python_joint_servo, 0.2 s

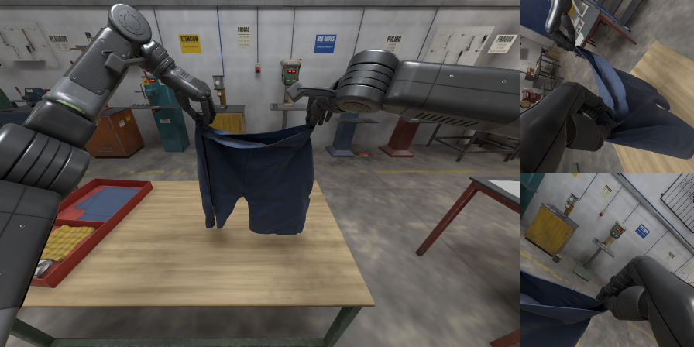R joints 130 40 -105 103 60 -64 72, 572 -148 1352, 51 0 -86, 86 2 51, 0, tips 11 50 122, 22 48 125, 2 54 128, -13 47 122, -28 49 109. L joints 108 22 -59 43 104 -101 -68, 571 162 1352, 28 -1 -96, 10 99 2, 0, tips 12 -50 120, 22 -58 126, 2 -58 126, -12 -49 122, -28 -51 109. Torso joints 383. Base. Camera 83 -1 1496, 84 -1 -54, -1 -100 0
right.servo_j([2.271, 0.695, -1.828, 1.789, 1.044, -1.122, 1.248])
right.gripper.move(0.000)
right.move_thumb(0.011, 0.050, 0.122)
right.move_index(0.022, 0.048, 0.125)
right.move_middle(0.002, 0.054, 0.128)
right.move_ring(-0.013, 0.047, 0.122)
right.move_little(-0.028, 0.049, 0.109)
left.servo_j([1.880, 0.381, -1.022, 0.748, 1.810, -1.765, -1.185])
left.gripper.move(0.000)
left.move_thumb(0.012, -0.050, 0.120)
left.move_index(0.022, -0.058, 0.126)
left.move_middle(0.002, -0.058, 0.126)
left.move_ring(-0.012, -0.049, 0.122)
left.move_little(-0.028, -0.051, 0.109)
torso.move(0.383)
base.move(0.000, 0.000, 0.000)

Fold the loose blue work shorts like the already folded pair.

right.servo_j([2.269, 0.699, -1.826, 1.797, 1.054, -1.136, 1.260])
right.move_thumb(0.021, 0.084, 0.100)
right.move_index(0.018, 0.025, 0.113)
right.move_middle(0.005, 0.035, 0.118)
right.move_ring(-0.013, 0.048, 0.122)
left.servo_j([1.888, 0.351, -1.026, 0.688, 1.815, -1.823, -1.261])
left.move_thumb(0.020, -0.077, 0.103)
left.move_index(0.020, -0.032, 0.114)
left.move_middle(0.005, -0.044, 0.119)
